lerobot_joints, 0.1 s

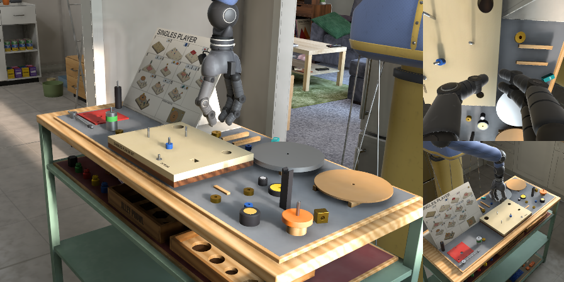R joints 107 33 -127 114 -60 2 -11, 686 -176 114, 0 0 -100, -100 3 0, 20, tips 0 -22 177, 15 21 178, -15 21 178. Torso joints 821. Base. Camera 1512 808 500, -60 -73 -33, -78 63 3
{"j1.pos": 107.1, "j2.pos": 33.0, "j3.pos": -126.7, "j4.pos": 113.5, "j5.pos": -59.9, "j6.pos": 2.3, "j7.pos": -11.5, "grip.pos": 13, "thumb_x.pos": 0.0, "thumb_y.pos": -22.1, "thumb_z.pos": 176.7, "index_x.pos": 15.2, "index_y.pos": 20.7, "index_z.pos": 177.9, "middle_x.pos": -15.2, "middle_y.pos": 20.9, "middle_z.pos": 178.4, "t1.pos": 820.8, "forward.pos": 0.0, "left.pos": 0.0, "turn_left.pos": 0.0}

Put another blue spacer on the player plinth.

{"j1.pos": 104.6, "j2.pos": 34.0, "j3.pos": -124.7, "j4.pos": 118.6, "j5.pos": -61.4, "j6.pos": -1.3, "j7.pos": -12.6, "grip.pos": 14, "thumb_x.pos": 0.0, "thumb_y.pos": -22.3, "thumb_z.pos": 176.7, "index_x.pos": 15.2, "index_y.pos": 21.1, "index_z.pos": 178.6, "middle_x.pos": -15.2, "middle_y.pos": 21.0, "middle_z.pos": 178.6, "t1.pos": 820.3, "forward.pos": 0.0, "left.pos": 0.0, "turn_left.pos": 0.0}
